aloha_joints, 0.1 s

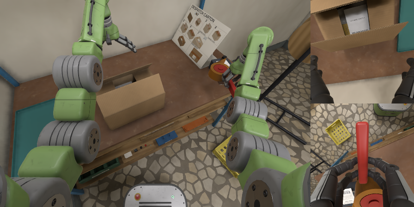R joints 21 48 13 55 69 -156 -46, 629 -400 165, 1 3 -100, -5 100 2, 15, tips 19 -14 145, 18 17 146, -18 17 146, -18 -15 146. L joints 0 60 41 12 53 -140 -22, 701 198 295, 6 1 -100, -24 97 0, 126, tips 19 101 127, 18 -102 129, -18 -101 130, -18 102 129. Torso joints 654. Base. Head 0 55. Camera 109 -2 730, 57 0 -82, 0 -100 0
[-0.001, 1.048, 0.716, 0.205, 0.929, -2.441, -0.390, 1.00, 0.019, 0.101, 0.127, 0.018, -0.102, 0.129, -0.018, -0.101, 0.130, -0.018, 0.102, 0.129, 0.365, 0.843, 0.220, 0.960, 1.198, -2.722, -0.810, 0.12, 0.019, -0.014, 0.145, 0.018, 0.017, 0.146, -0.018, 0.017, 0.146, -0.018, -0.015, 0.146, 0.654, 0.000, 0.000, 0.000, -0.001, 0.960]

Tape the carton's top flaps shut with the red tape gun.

[0.029, 0.994, 0.769, 0.237, 1.011, -2.487, -0.244, 1.00, 0.019, 0.096, 0.131, 0.018, -0.098, 0.132, -0.018, -0.098, 0.132, -0.018, 0.098, 0.132, 0.398, 0.813, 0.286, 0.963, 1.321, -2.686, -0.595, 0.01, 0.019, 0.006, 0.136, 0.018, -0.015, 0.129, -0.018, -0.016, 0.127, -0.018, 0.015, 0.130, 0.656, 0.000, 0.000, 0.000, 0.000, 0.960]
